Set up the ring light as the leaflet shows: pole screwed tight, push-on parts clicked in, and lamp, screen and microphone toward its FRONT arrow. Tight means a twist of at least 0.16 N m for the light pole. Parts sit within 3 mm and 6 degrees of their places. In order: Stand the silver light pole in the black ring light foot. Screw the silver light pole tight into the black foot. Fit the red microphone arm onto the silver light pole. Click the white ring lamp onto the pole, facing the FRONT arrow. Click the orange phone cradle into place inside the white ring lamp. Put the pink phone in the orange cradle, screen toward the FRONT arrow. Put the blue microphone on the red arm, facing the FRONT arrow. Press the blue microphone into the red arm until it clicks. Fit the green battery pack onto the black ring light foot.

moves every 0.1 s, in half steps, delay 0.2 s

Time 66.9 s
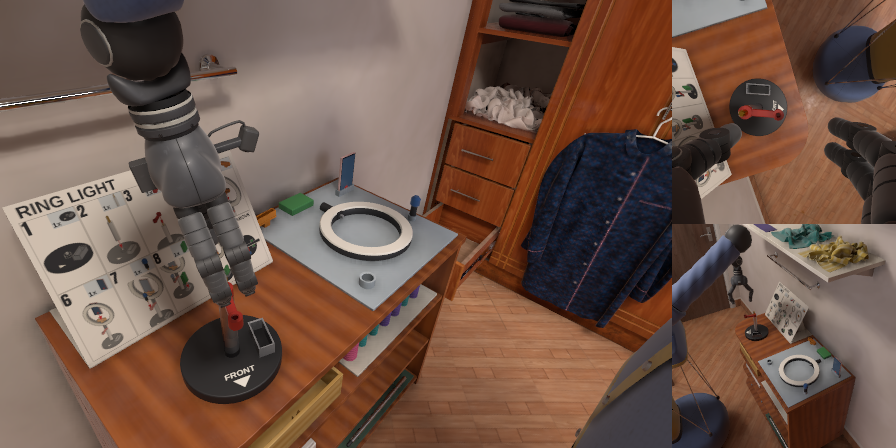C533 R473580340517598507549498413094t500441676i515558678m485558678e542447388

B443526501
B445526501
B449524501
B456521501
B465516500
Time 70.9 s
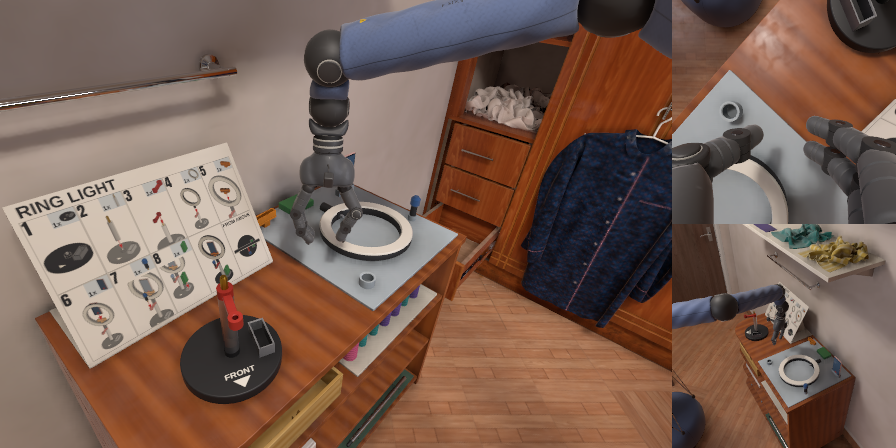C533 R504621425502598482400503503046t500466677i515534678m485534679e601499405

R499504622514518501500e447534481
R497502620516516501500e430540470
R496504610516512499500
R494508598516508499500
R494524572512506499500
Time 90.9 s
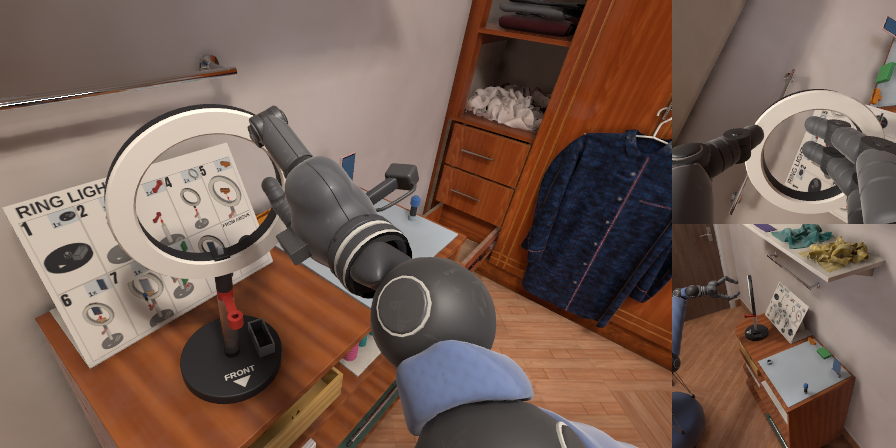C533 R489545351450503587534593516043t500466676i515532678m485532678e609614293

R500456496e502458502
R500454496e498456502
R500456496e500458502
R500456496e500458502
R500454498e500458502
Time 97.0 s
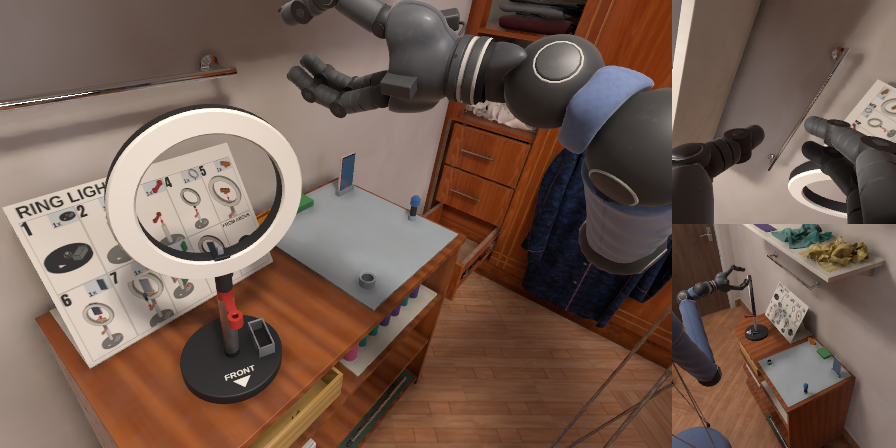C533 R495520373414503551524591535039t500468676i515530678m485530678e631587383

R491570592546478469500t500503500i500497500m500497500e607520556
R489578594546476463500t500492503i500506502m500506502e580506601
R485582591546476459500
R479582591545478454500
R475584589543480450500
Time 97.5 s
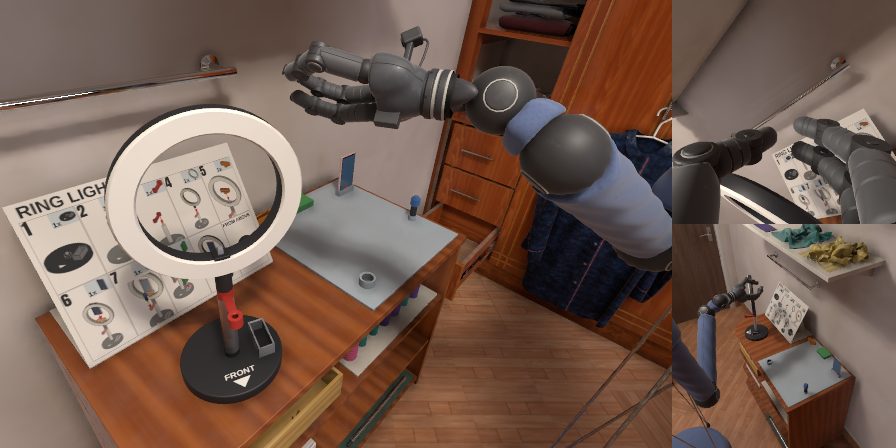C533 R492537394408509538535564568022t500478675i515522677m485522677e654592397

R473580581539480448500e487460631
R472582575537482446500e476458615
R470580572535484446500e465460590
R468580568533484446500e461470552
R468576568531480448500e467500482
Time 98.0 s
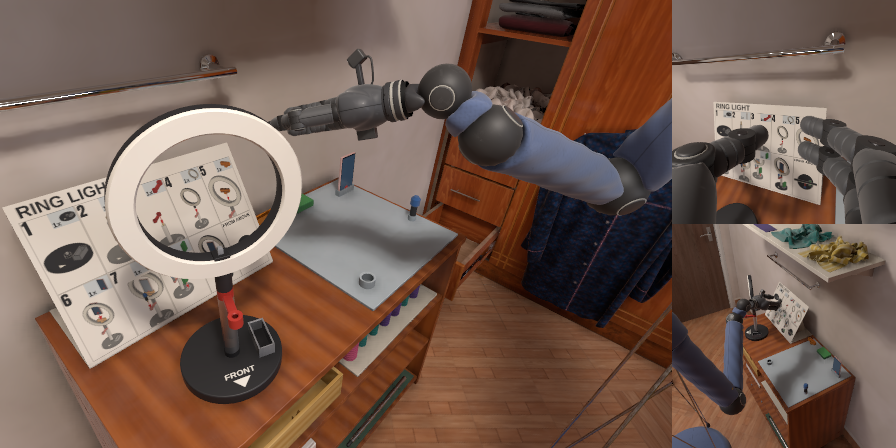C533 R484563419414541530537511592033t500471677i515527678m485527678e651581437

R468576568527474449500e469518438
R472574563521470453500e465526414
R476566563516468459500e451522405
R477566561512466461500e434514400
R474564565510462461500e409500405
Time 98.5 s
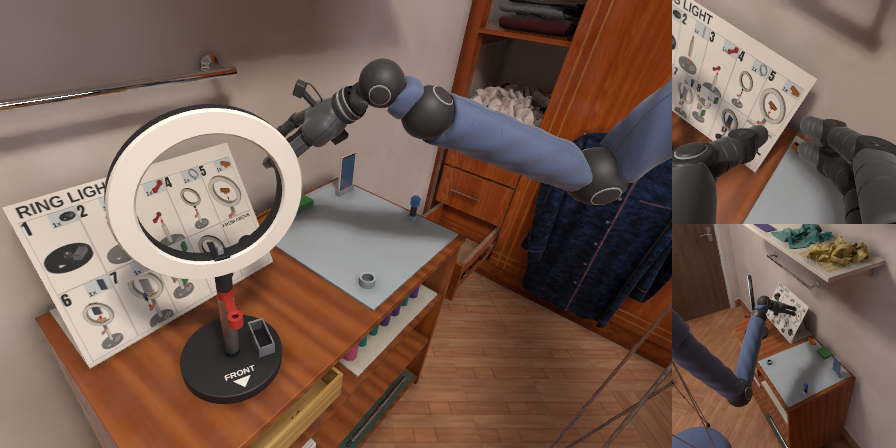C533 R476585439433569527512474596034t500471677i515527678m485527678e641583426

R474566567508456460500e390482422
R476564571504450460500e373462445
R478560573500448460500e361440478
R478558569494448462500
R478554565492448463500e370412537
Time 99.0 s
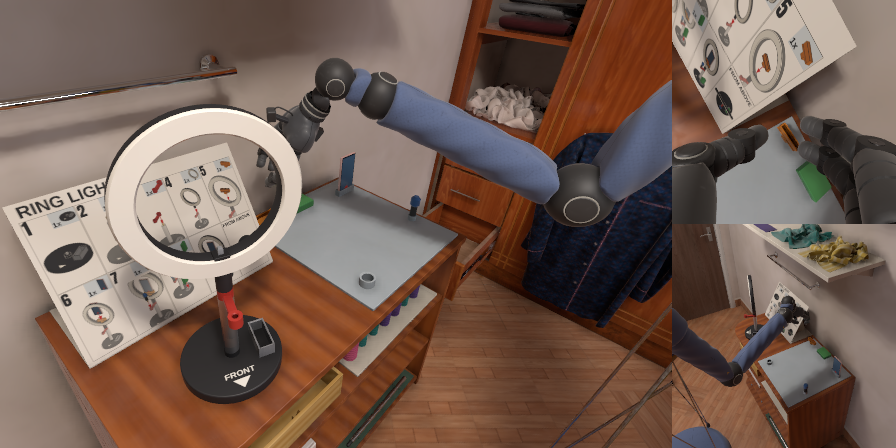C533 R470605457454588509463471588034t500471677i515527678m485527678e612577408

R481550557492450469500e391412556
R483548551492456471500e412410577
R488554537493466478500e437420583
R489564517495478486500
R496560504498490494500
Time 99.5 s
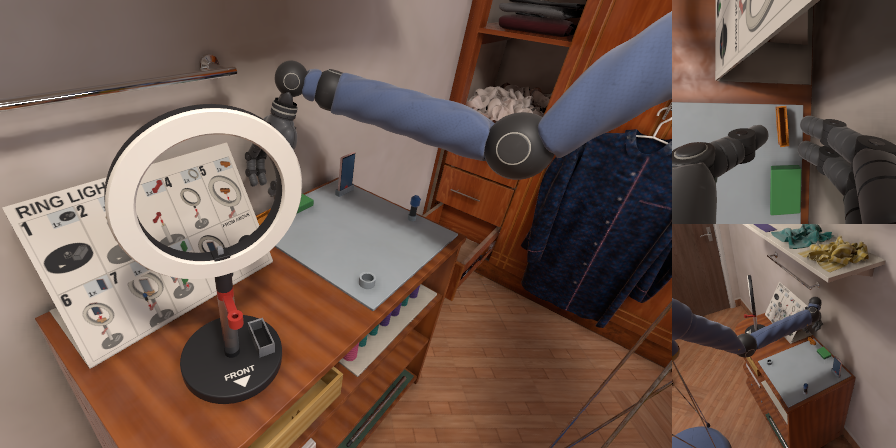C533 R464622472482597485422495562034t500471677i515527678m485527678e585554421

R498540498502498498500
R498522498
Rm500503501
hold
hold
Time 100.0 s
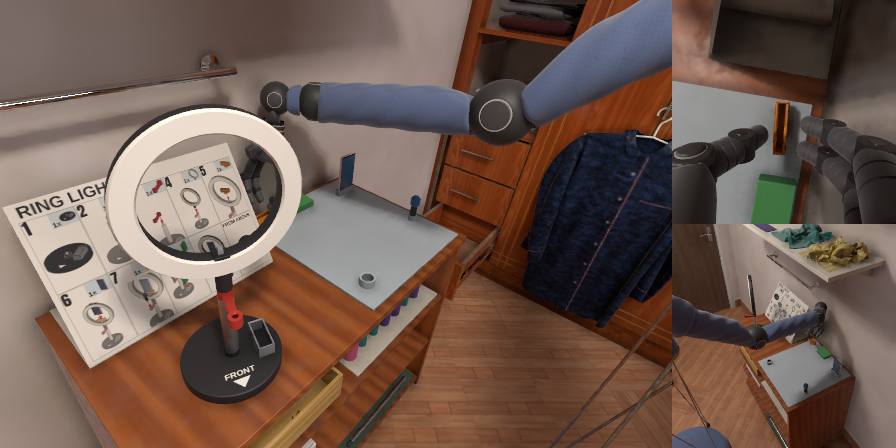C533 R463634473489598483417500556033t500471677i515527678m485526678e583550428

R506504498m500503500
R510514497496502498500
R506526492m500501500
R499532490m500499500
R499530490
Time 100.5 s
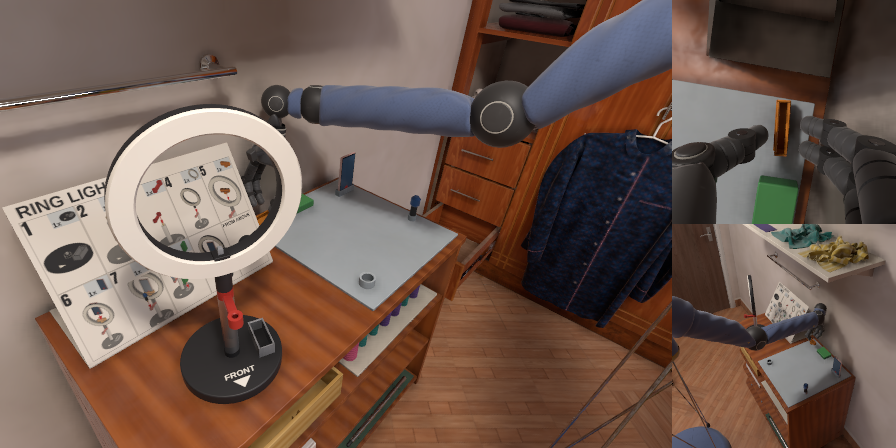C533 R464637473489598482418501557034t500471677i515527678m485529678e584550428

R500522494
R502510496
R502500498
hold
Rt500504500i500497500m500496500
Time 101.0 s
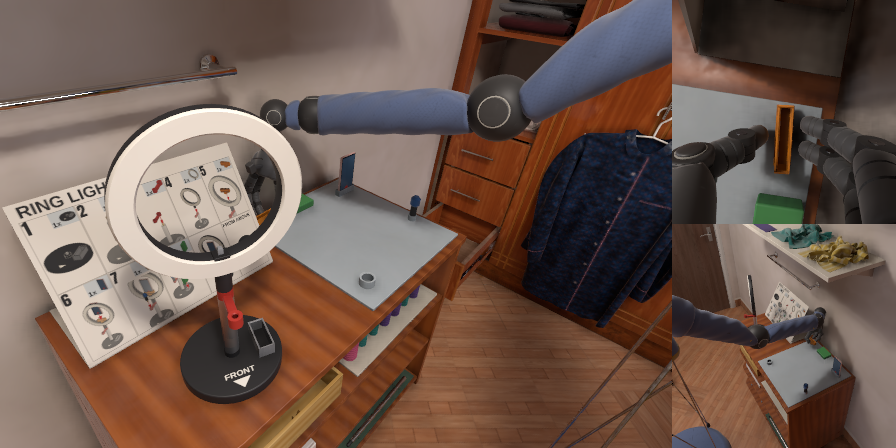C533 R463644471489598482418502557034t500471677i515527678m485528678e583549430

R502496496t500512500i500489500m500488500
Rt500512500i500489500m500488500
Rt500502499i500499500m500498499
Rt500505498i500497499m500496498
Rt500509496i500494497m500493497
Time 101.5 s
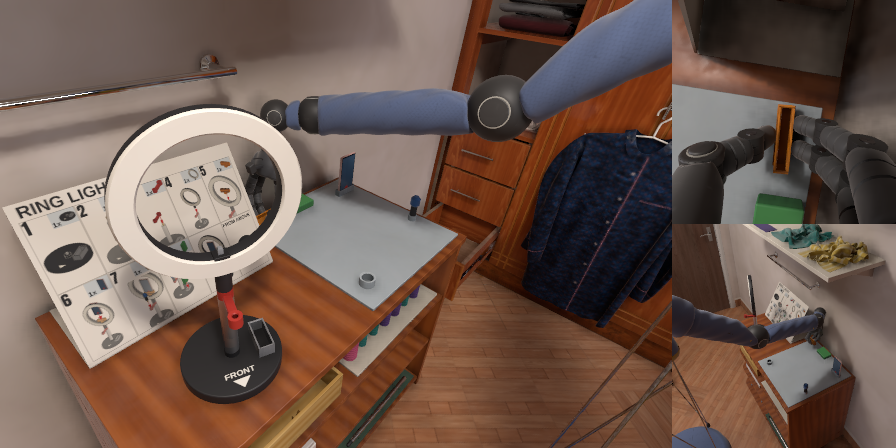C533 R463644471489598482418501557016t500481677i515519678m485519678e583549430

Rt500512496i500491497m500490497
R506490496
R512486493t500509497i500492498
R529488488
R541492484
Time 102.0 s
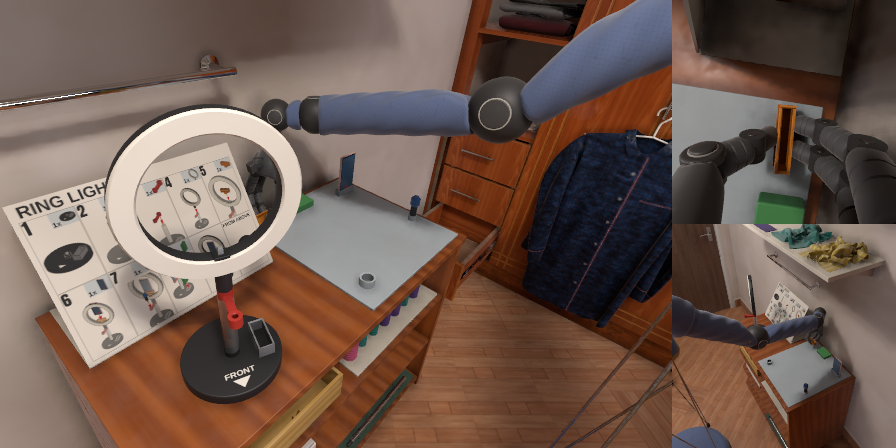C533 R464643471489598482418501557012t500483675i515518677m485517677e584551428

R547498483
R543500484
R531504490
R512506493t500507497i500494498m500494498
R504502496t500502499i500498499m500498499
